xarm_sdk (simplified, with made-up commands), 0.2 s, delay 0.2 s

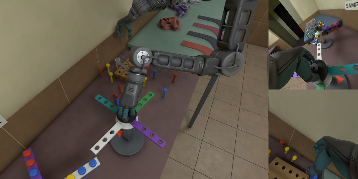R 282 -210 248, 0 0 -100, 57 -82 0, 60, tips 15 9 124, 21 84 125, 4 84 125, -12 85 122. L 508 324 249, 1 -1 -100, -68 -73 0, 40, tips 15 -19 124, 24 -75 126, 7 -75 126, -10 -40 66. Base. Camera 661 676 797, -31 -60 -74, -90 45 2
right.set_servo_cartesian([281.8, -209.9, 248.5, -179.9, 0.0, 34.8])
right.set_gripper_position(528)
right.move_thumb(14.9, 9.5, 124.2)
right.move_index(21.0, 83.9, 125.5)
right.move_middle(4.0, 84.3, 125.2)
right.move_ring(-12.5, 85.0, 121.8)
left.set_servo_cartesian([507.8, 324.3, 249.3, 180.0, -0.5, -42.9])
left.set_gripper_position(356)
left.move_thumb(15.3, -19.4, 124.5)
left.move_index(24.2, -74.7, 125.7)
left.move_middle(6.7, -74.5, 125.6)
left.move_ring(-9.8, -40.2, 66.0)
base.move(0.0, 0.0, 0.0)

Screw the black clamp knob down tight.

right.set_servo_cartesian([281.9, -209.6, 248.5, -179.8, -0.1, 34.8])
right.move_thumb(15.5, 9.1, 124.3)
right.move_index(21.0, 83.8, 125.4)
right.move_middle(4.0, 84.8, 124.9)
right.move_ring(-12.5, 84.8, 121.8)
left.set_servo_cartesian([508.2, 322.3, 249.1, 180.0, -0.2, -11.3])
left.set_gripper_position(355)
left.move_thumb(15.4, -19.5, 124.5)
left.move_index(24.1, -74.6, 125.7)
left.move_middle(6.7, -74.3, 125.5)
left.move_ring(-9.9, -40.3, 65.3)
